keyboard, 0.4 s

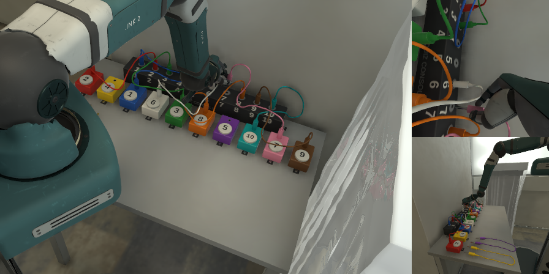R 140 813 964, 68 69 26, -21 -15 97, 3, tips 16 34 124, 16 59 125, 7 45 63. Base. Camera 1653, 7 75 66, 100 -9 0

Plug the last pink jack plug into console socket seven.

> f11 k1 q1 l1 x3
